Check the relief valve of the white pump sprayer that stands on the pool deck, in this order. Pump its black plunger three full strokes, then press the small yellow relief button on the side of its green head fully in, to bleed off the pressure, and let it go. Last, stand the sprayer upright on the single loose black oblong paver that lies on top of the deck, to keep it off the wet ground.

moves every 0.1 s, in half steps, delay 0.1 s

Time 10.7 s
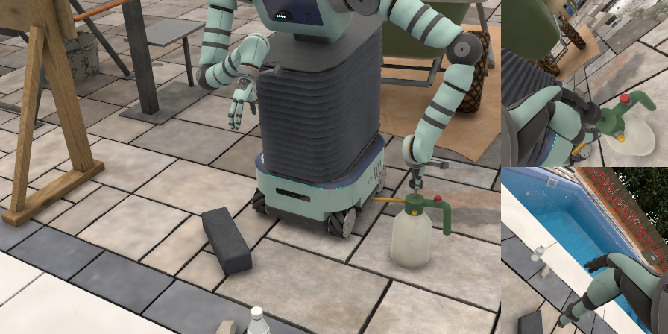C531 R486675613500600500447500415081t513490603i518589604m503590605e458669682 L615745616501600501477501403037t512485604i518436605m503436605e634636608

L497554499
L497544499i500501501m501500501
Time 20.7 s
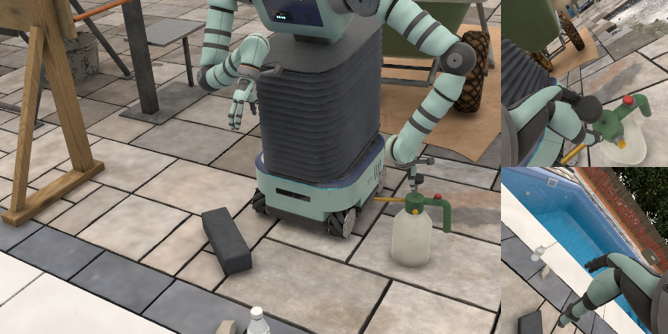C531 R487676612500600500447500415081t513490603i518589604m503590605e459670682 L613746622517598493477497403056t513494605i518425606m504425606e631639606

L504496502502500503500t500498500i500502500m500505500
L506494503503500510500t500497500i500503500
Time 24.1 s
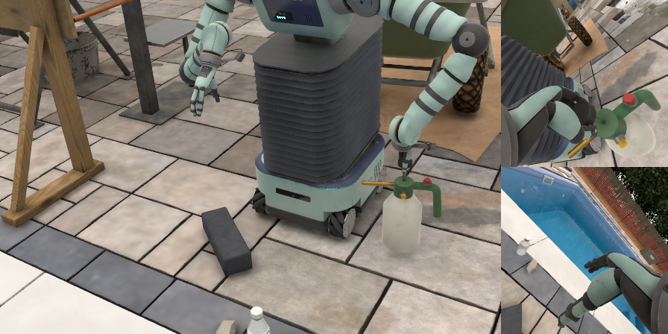C531 R456666622500600500447500415081t513490603i518589604m503590605e440666696 L601729621501600499484499401023t511479603i520441605m503446603e636626603

R427474526 L405472488500486500500
R427476526 L403470489499486498500
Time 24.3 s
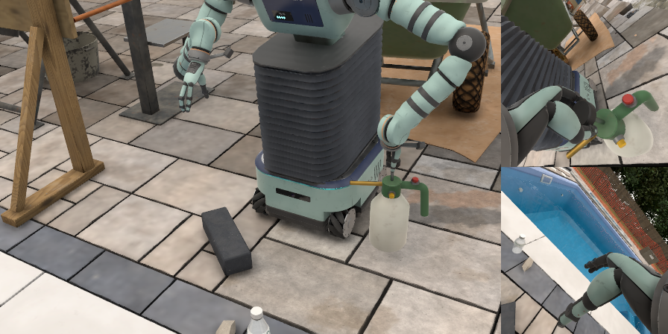C531 R448664625500600500447500415081t513490603i518589604m503590605e436664700 L591728619501600498489498401023t511479603i520441605m503447603e633629602

R427476526 L402468490499484498500
R427474526 L400470491500484500500
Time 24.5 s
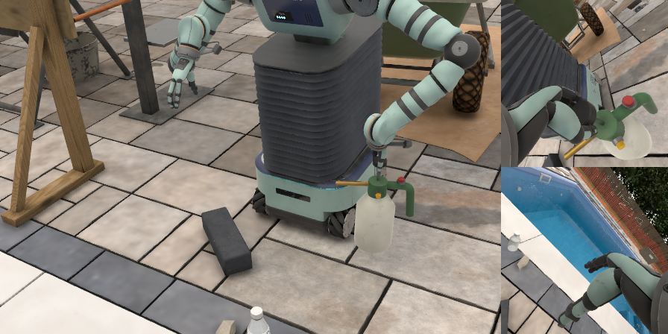C531 R440661628500600500447500415081t513490603i518589604m503590605e431661704 L580725618502600498495498400023t510479603i520441605m503447603e629633600

R428474528 L400470491500486500500
R432476526 L399472494500486500500
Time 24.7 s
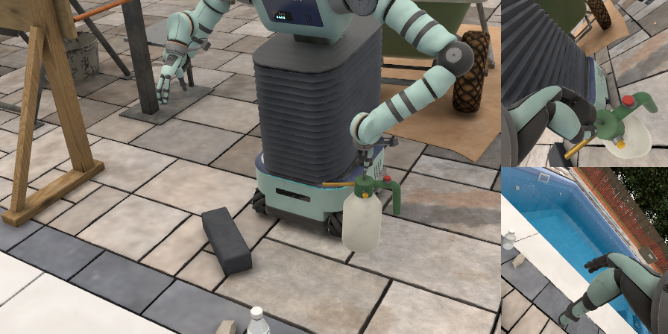C531 R432659631500600500447500415081t513490603i518589604m503590605e428659708 L569724617502600498501498400023t510479603i520441605m503447603e624637598

R445480521e486488520 L400474498498484501500
R461484516e494494510 L400474503498484501500m501506498
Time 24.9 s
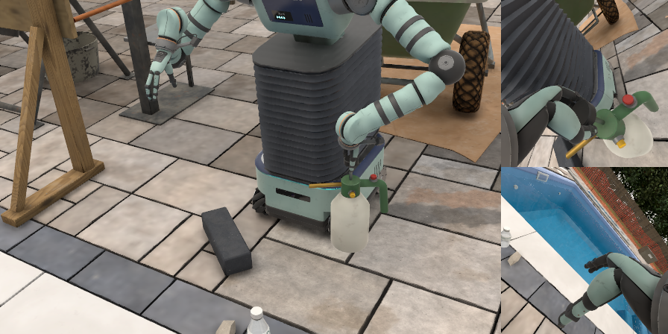C531 R425657633500600500447500415081t513490603i518589604m503590605e426657711 L558722616503600497507497400023t510479603i520441605m503447603e619642597

R480490509 L399474506500484500500
L401476509500484500500
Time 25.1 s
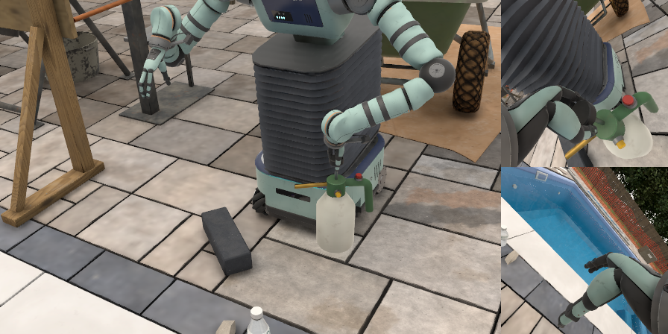C531 R423656633500600500447500415081t513490603i518589604m503590605e425656712 L547721617503600497513496401023t510479603i520441605m503447603e612647596

L401478514500484500500
L401480516500484500500
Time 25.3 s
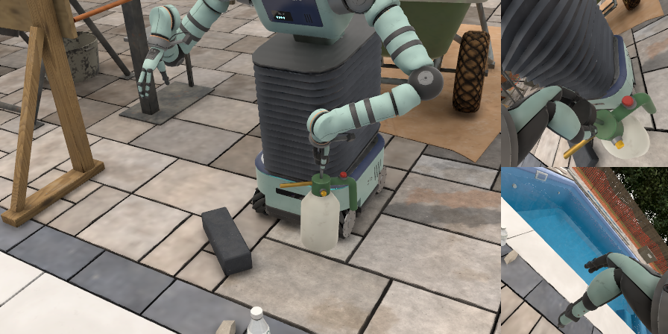C531 R423656634500600500447500415081t513490603i518589604m503590605e425656712 L536720618504600497519496402023t510479603i520441605m503447603e604651595

L400482523498484501500
L403484529498484501500
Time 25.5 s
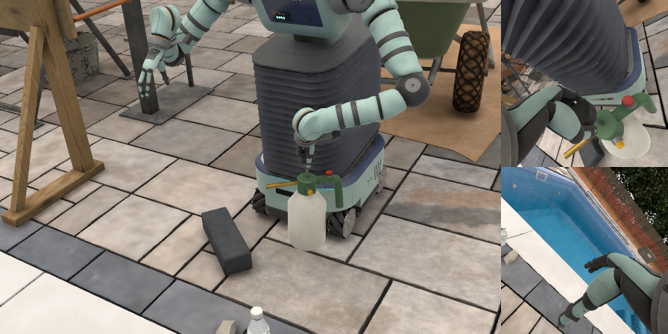C531 R423656633500600500447500415081t513490603i518589604m503590605e425656712 L525719620504600496525495403023t510479603i520441605m503447603e596655596

R499496503 L404484530501484502500
L405484535501484502500
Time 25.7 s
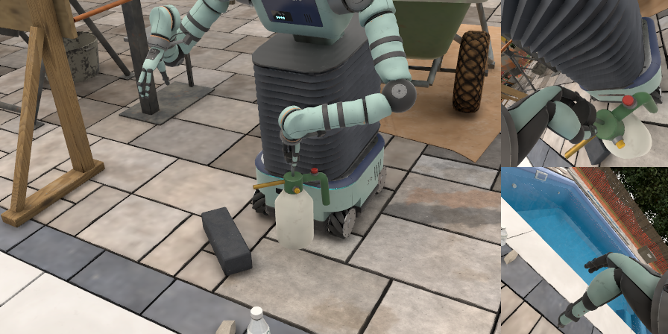C531 R422656634500600500447500415081t513490603i518589604m503590605e425656712 L514719623505600497530495405023t510479603i520441605m503447603e587659598

L407486538499486503500
L409486542499486503500
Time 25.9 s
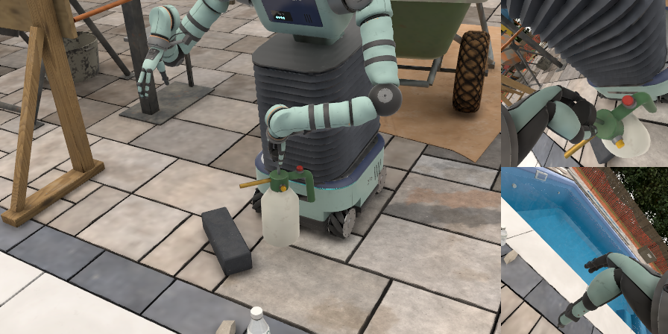C531 R422656634500600500447500415081t513490603i518589604m503590605e425656712 L504719627505600497536495407023t510479603i520441605m503447603e579662600

R504496502 L408486544501484502500
L409488546501484502500
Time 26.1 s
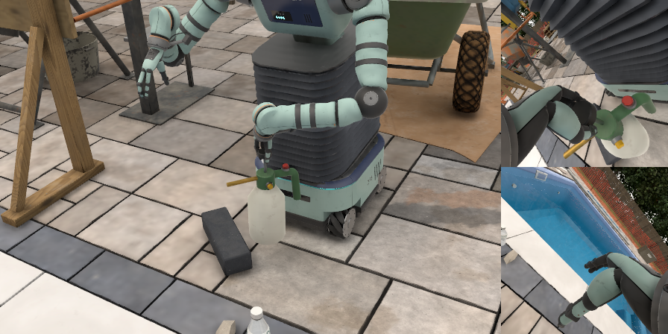C531 R422656634500600500447500415081t513490603i518589604m503590605e425656712 L494719632505600497541495409023t510479603i520441605m503447603e570664603

L409488546499484503500
L412486547499484503500
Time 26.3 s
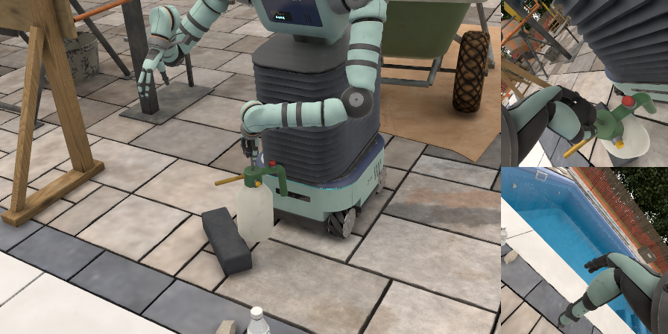C531 R422656634500600500447500415081t513490603i518589604m503590605e425656712 L483719637505600497547495412023t510479603i520441605m503447603e561665608

L413486546501486502500e420492533
L420488545501488502500e419478520
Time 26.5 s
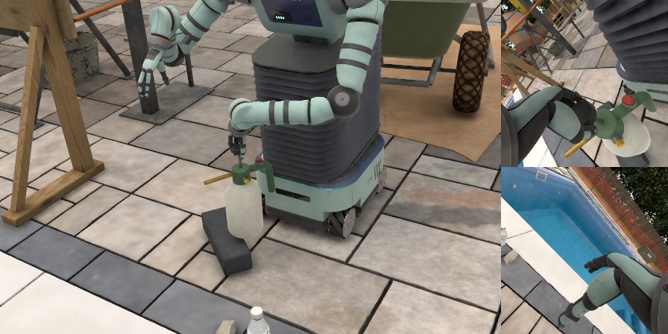C531 R422656634500600500447500415081t513490603i518589604m503590605e425656712 L474719642506600497551495414022t510479603i520441605m503447603e552664612

L433494537499488503500e432474514
L449498528500490504500e447478517
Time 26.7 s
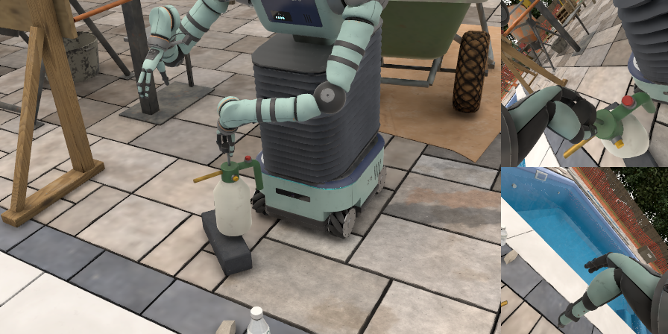C531 R422656634500600500447500415081t513490603i518589604m503590605e425656712 L466720646506600497555494417022t510479603i520441605m504447603e544661614

L459496521502492503500e457484521
L464492518499494503500e465490523
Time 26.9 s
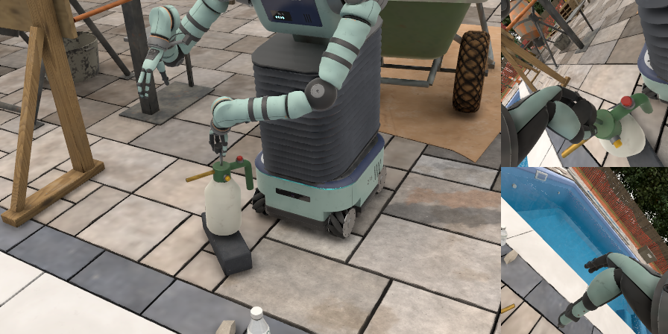C531 R422656634500600500447500415081t513490603i518589604m503590605e425656712 L461721649506600498558495418022t510479603i520441605m504447603e540659616

L479492512e476496519
R503494501 L493496504e489498509
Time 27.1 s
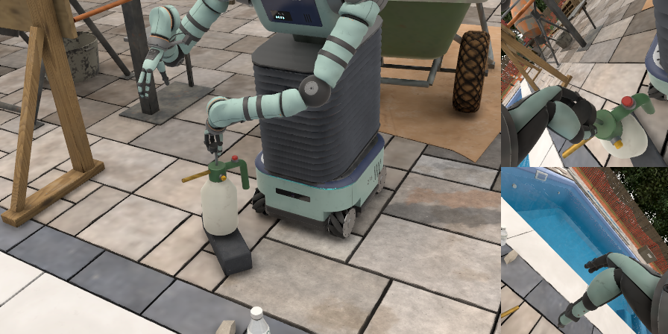C531 R422656634500600500447500415081t513490603i518589604m503590605e425656712 L458722650506600497559495419022t510479603i520441605m504447603e537659619

L500494500e495498503
Le497498499
